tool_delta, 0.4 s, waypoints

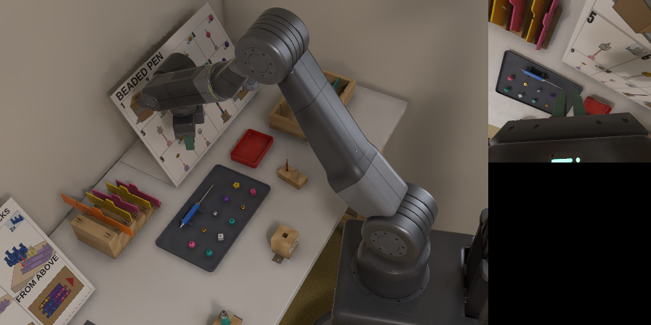R -205 1158 1058, 1 100 0, -4 0 100, 11. Base. Camera 2069, -5 76 65, 100 6 0

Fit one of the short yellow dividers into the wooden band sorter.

R628424499500501542500 B500500500
